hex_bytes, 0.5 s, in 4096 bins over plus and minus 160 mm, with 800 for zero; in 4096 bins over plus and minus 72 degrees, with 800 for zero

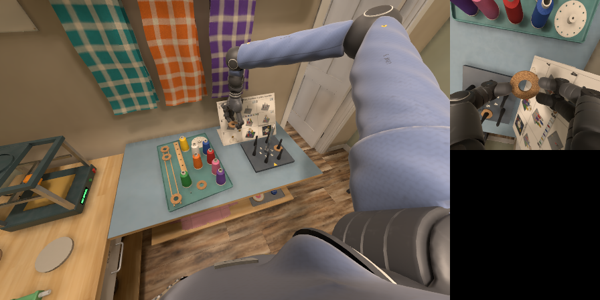R 51 559 737, 0 100 0, -49 0 87, 44, tips 0 -35 160, 15 32 160, -15 31 160. Base. Camera 764, 0 73 68, 100 0 0

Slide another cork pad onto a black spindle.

2776A56E8800804860CF2800800800800800800800800800800800800
